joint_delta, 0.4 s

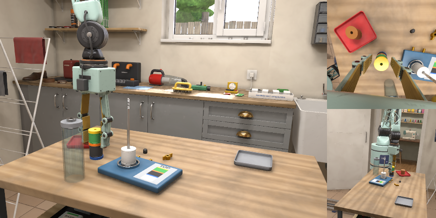R joints 7 40 130 0 11 -57, 605 -69 923, -1 0 -100, 76 -65 -1, 76. Torso joints 220. Base. Camera 689 -975 1220, 16 96 -21, 99 -16 3

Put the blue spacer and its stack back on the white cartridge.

R501539503506453493500 B500500500
